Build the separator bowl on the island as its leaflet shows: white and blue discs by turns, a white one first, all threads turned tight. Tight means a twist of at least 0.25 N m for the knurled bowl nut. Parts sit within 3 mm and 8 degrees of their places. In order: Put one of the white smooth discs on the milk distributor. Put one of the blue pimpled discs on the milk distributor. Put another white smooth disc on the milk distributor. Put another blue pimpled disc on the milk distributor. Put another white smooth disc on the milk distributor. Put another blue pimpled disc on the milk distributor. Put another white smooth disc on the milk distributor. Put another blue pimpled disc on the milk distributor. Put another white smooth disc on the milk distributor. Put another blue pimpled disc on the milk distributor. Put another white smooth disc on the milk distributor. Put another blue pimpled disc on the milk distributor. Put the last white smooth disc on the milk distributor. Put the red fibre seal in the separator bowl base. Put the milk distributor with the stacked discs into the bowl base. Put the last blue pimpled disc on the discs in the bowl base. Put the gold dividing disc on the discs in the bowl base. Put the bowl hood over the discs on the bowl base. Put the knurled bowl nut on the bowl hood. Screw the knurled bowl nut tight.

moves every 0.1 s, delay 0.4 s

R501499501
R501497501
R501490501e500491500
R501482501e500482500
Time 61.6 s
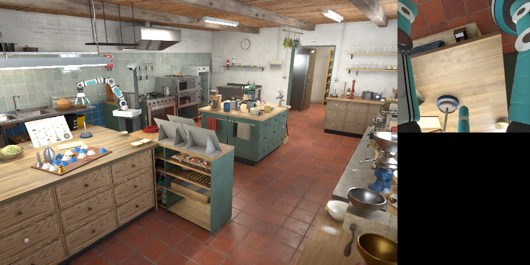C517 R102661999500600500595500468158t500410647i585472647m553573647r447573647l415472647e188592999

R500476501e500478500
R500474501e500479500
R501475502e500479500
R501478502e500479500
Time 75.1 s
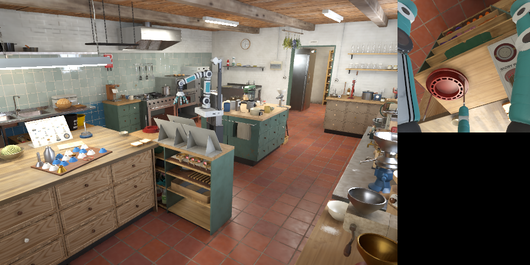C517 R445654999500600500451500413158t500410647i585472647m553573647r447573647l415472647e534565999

B478554500
B478555500
B478555500
B478555500
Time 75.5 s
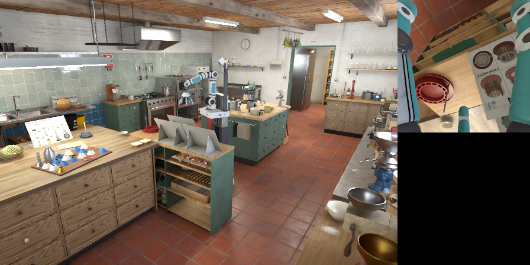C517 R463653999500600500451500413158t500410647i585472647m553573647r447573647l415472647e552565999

B478555500
B479555500
B478555500
B478555500
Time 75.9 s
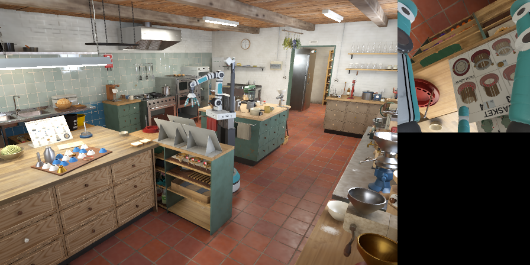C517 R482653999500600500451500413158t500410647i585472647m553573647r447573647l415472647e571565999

B478555500
B478555500
B478555500
B479554500
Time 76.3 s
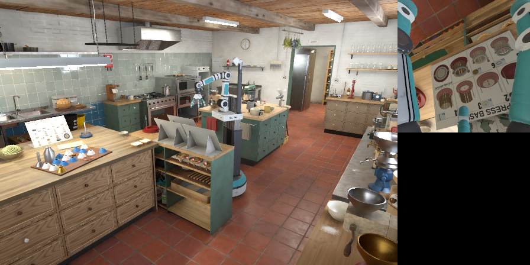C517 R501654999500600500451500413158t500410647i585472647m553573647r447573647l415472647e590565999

B479554500
B479554500
B479553500
B479552500
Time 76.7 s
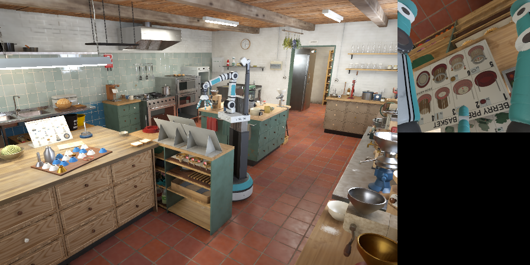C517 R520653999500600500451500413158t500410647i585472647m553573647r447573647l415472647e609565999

B480551499
B480550499
B480550500
B480549500
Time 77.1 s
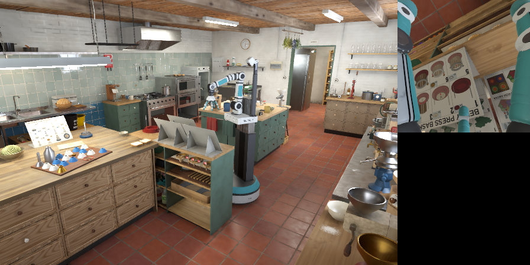C517 R539653984500600500451500413158t500410647i585472647m553573647r447573647l415472647e628565999

B481548500
B482547500
B482546500
B482544500
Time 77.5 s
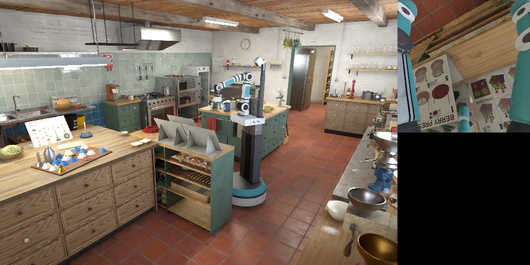C517 R556653967500600500451500413158t500410647i585472647m553573647r447573647l415472647e645565999

B483543500
B484542500
B484540500
B484539500
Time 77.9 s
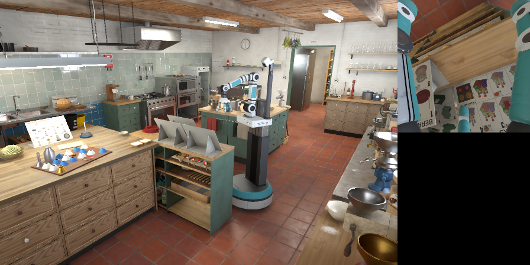C517 R572654951500600500451500413158t500410647i585472647m553573647r447573647l415472647e662565992

B485538500
B486536500
B486534500
B487532500
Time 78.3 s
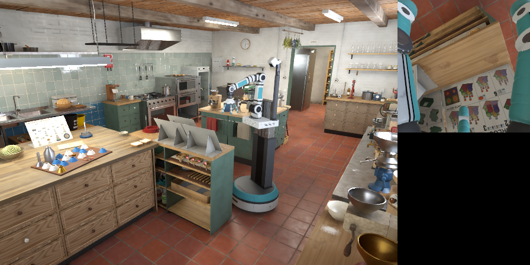C517 R587653937500600500451500413158t500410647i585472647m553573647r447573647l415472647e676565978

B488531500
B488530500
B489528500
B490525500
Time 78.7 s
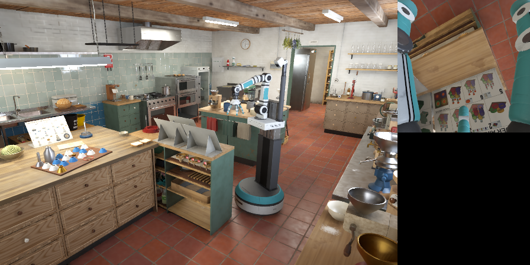C517 R599653925500600500451500413158t500410647i585472647m553573647r447573647l415472647e689565966

B491524500
B491522500
B492520500
B493518500
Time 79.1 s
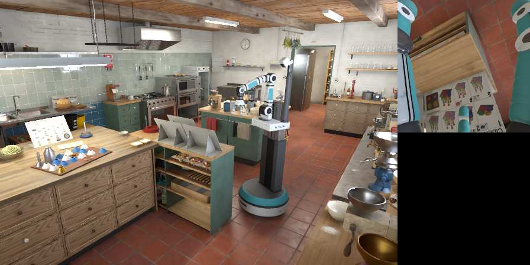C517 R610653915500600500451500413158t500410647i585472647m553573647r447573647l415472647e699565956

B494516500
B494514500
B495512500
B496510500
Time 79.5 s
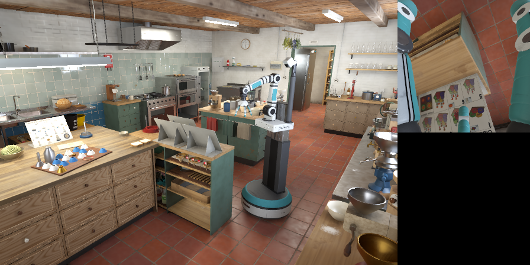C517 R618653908500600500451500413158t500410647i585472647m553573647r447573647l415472647e707565949

B497509500
B497507500
B498504500
hold
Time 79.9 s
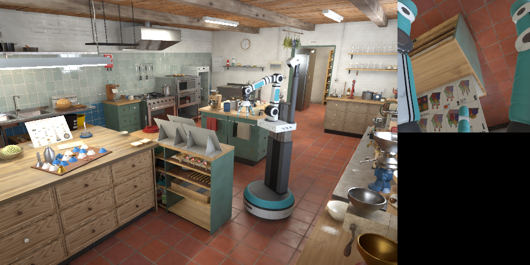C517 R622653903500600500451500413158t500410647i585472647m553573647r447573647l415472647e712565944

hold
hold
hold
hold
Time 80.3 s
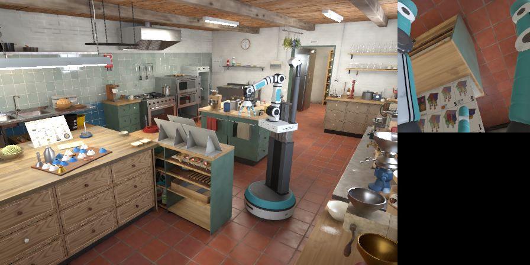C517 R625653901500600501451500413158t500410647i585472647m553573647r447573647l415472647e714565942

hold
hold
hold
B502502499
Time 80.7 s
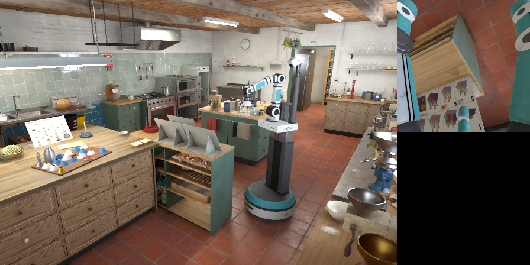C517 R625653901500600500451500413158t500410647i585472647m553573647r447573647l415472647e714565942

B504507497
B507511495
B509515494
B512519492
B515523490
B517527488
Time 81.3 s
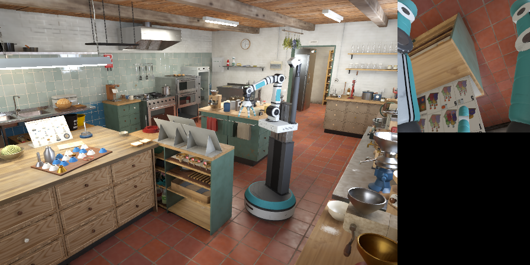C517 R624653900500600500450500413158t500410647i585472647m553573647r447573647l415472647e714565940

B520531487
B522535485
B524538484
B526541482
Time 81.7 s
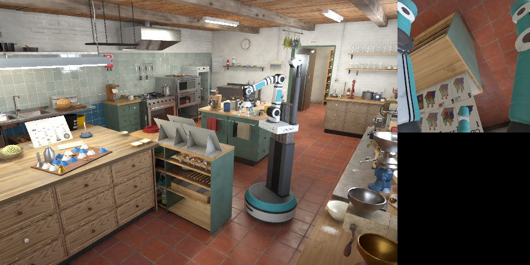C517 R622653892500600500448500415158t500410647i585472647m553573647r447573647l415472647e712565931

B529544481
B531547480
B532549478
B534552477
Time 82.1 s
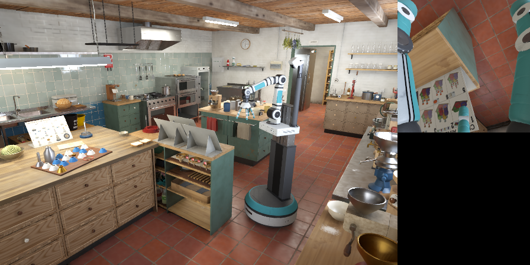C517 R616653877500600500444500417158t500410647i585472647m553573647r447573647l415472647e709565913

B535554477
B536556476
B538557475
B539559474
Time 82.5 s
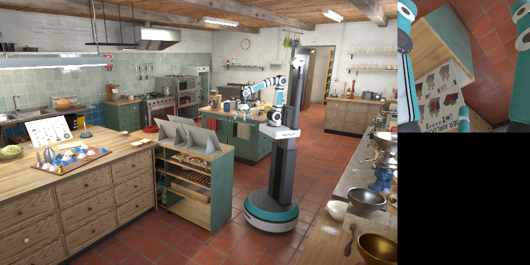C517 R608653859500600500438500421158t500410647i585472647m553573647r447573647l415472647e703565889

B539560474
B540560473
B540560473
B540561474
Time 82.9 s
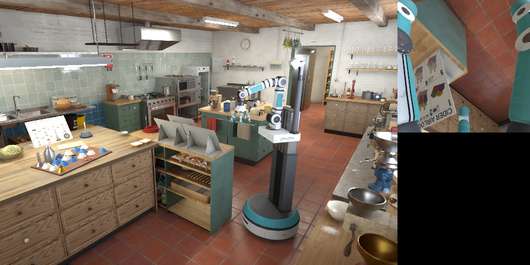C517 R597653838500600500433500426158t500410647i585472647m553573647r447573647l415472647e694565862

B540561474
B540561473
B539560474
B538559474
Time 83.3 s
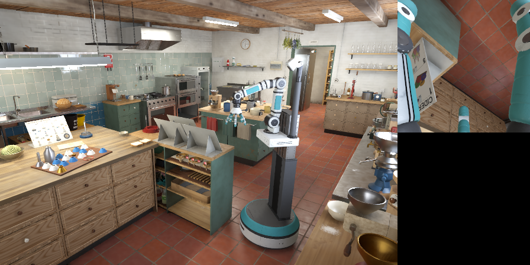C517 R583653817500600500427500432158t500410647i585472647m553573647r447573647l415472647e682565832

B538557475
B537556476
B535554476
B534552477
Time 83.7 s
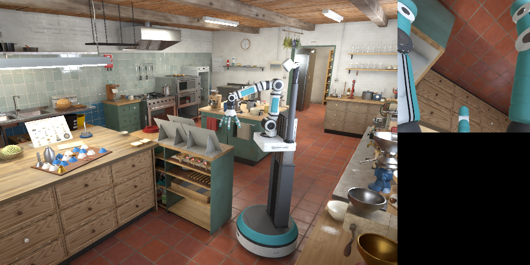C517 R568653796500600500421500438158t500410647i585472647m553573647r447573647l415472647e668565803

B533550478
B531547479
B529544481
B526542482
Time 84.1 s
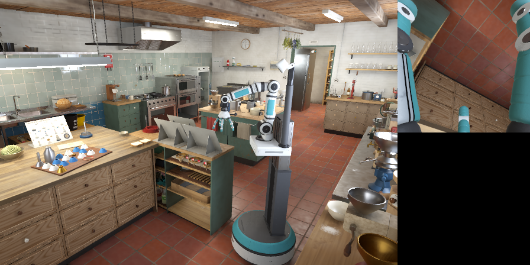C517 R552654779500600500417500444158t500410647i585472647m553573647r447573647l415472647e652565778

B524539483
B522535485
B520531487
B518527488
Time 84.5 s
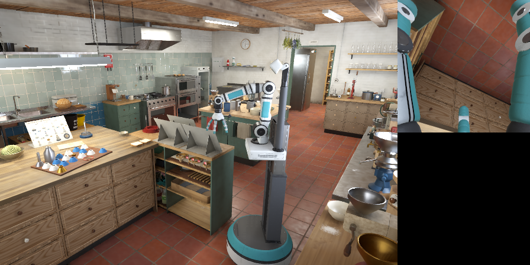C517 R538654765500600500414500450158t500410647i585472647m553573647r447573647l415472647e637565758

B516524490
B513520492
B510515493
B507511495
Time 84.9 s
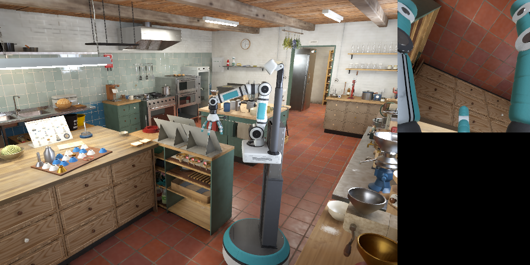C517 R527654756500600500411500454158t500410647i585472647m553573647r447573647l415472647e626565743

B504507497
hold
hold
hold
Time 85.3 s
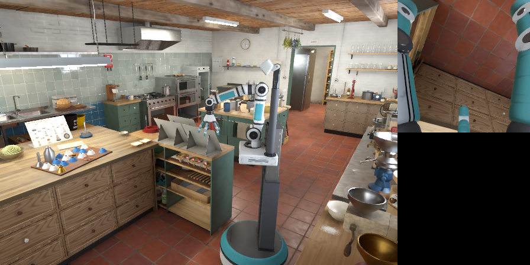C517 R521654751500600500410500456158t500410647i585472647m553573647r447573647l415472647e619565735

hold
hold
hold
B503502499
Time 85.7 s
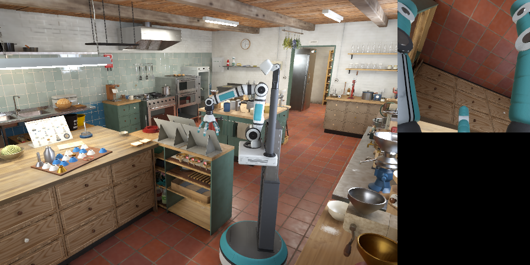C517 R521653751500600500410500456158t500410647i585472647m553573647r447573647l415472647e617565734

B507504498
B510506497
B513508496
B517510495
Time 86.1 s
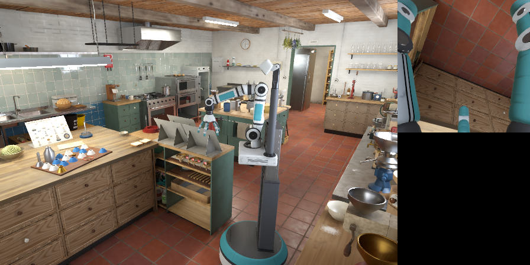C517 R520653751500600500410500456158t500410647i585472647m553573647r447573647l415472647e617565734

B520512494
B523514493
B526516493
B530518492
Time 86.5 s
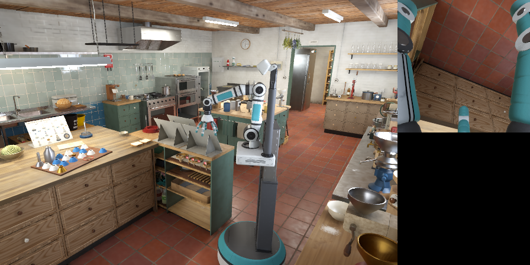C517 R515653750500600500410500457158t500410647i585472647m553573647r447573647l415472647e613565732

B533520490
B535521489
B538523489
B541524488
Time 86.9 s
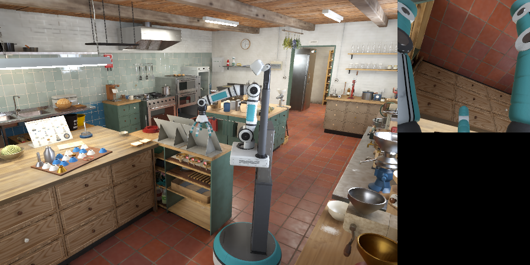C517 R504653748500600500409500459158t500410647i585472647m553573647r447573647l415472647e602565728

B543526487
B546527486
B548529486
B550530486
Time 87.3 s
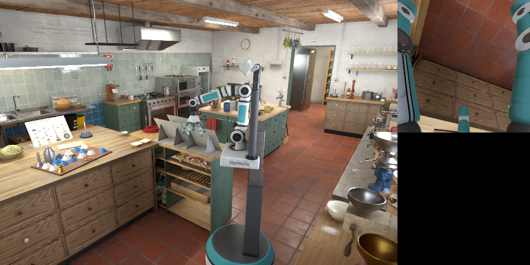C517 R487653745500600500407500462158t500410647i585472647m553573647r447573647l415472647e584565722

B552531485
B554532484
B555532484
B556533483
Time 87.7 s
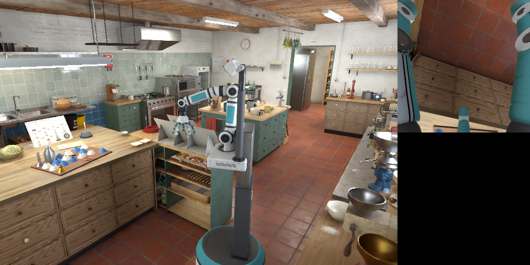C517 R465653742500600500406500466158t500410647i585472647m553573647r447573647l415472647e562565716

B557534483
B558535483
B559535483
B560535482
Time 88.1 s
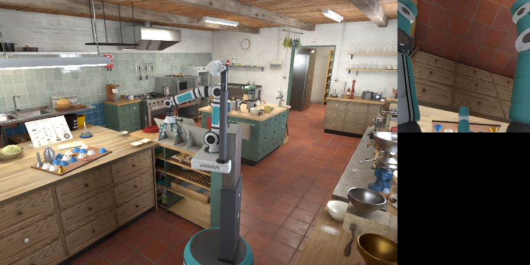C517 R439653740500600500404500471158t500410647i585472647m553573647r447573647l415472647e535565709

B561535482
B561536482
B560536482
B559535483
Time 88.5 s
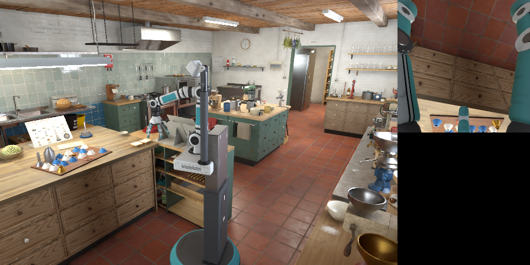C517 R411653739500600500403500476158t500410647i585472647m553573647r447573647l415472647e506565703

B559535483
B559535483
B558534483
B557533483
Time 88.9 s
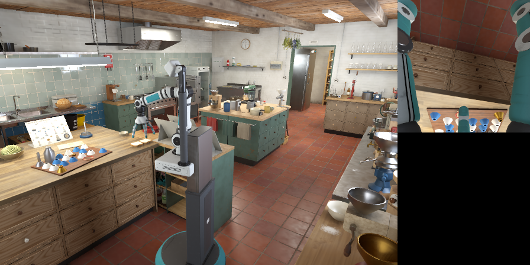C517 R382654740500600500402500481158t500410647i585472647m553573647r447573647l415472647e475565699

B555533483
B554532484
B552531485
B550530485
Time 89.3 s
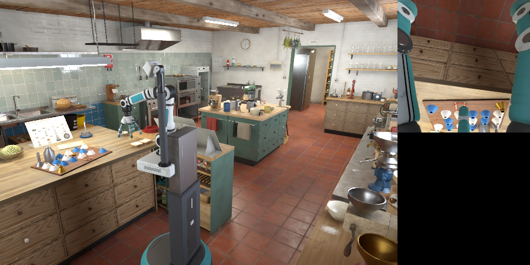C517 R354654743500600500401500487158t500410647i585472647m553573647r447573647l415472647e444565697

B549529486
B547528487
B544526487
B541525487
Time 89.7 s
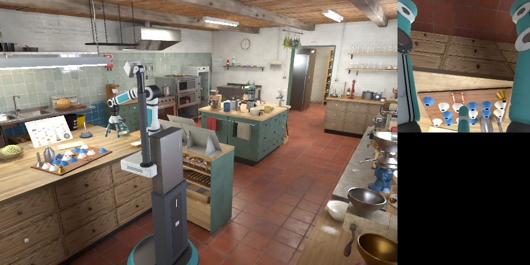C517 R329654746500600500400500492158t500410647i585472647m553573647r447573647l415472647e417565696

B539523488
B536522489
B533520491
B530518491
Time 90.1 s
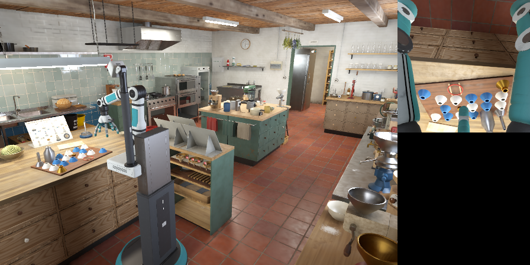C517 R307654750500600500400500496158t500410647i585472647m553573647r447573647l415472647e392565696

B527516492
B524515493
B521513494
B517510495
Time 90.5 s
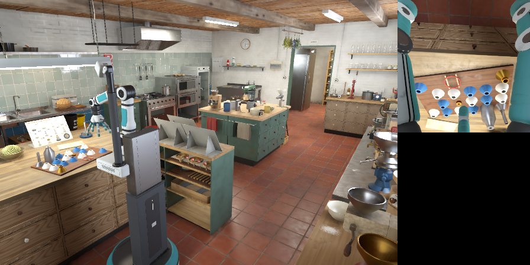C517 R291654754500600500400500499158t500410647i585472647m553573647r447573647l415472647e373565697

B514508496
B511507497
B507505498
B504502499
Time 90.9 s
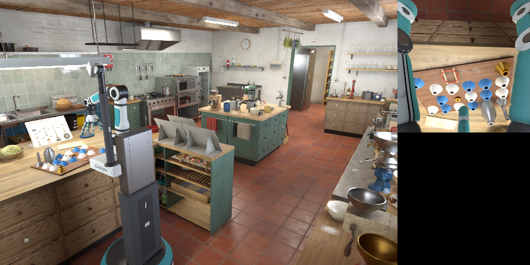C517 R280654757500600500400500501158t500410647i585472647m553573647r447573647l415472647e361565698

hold
hold
hold
hold
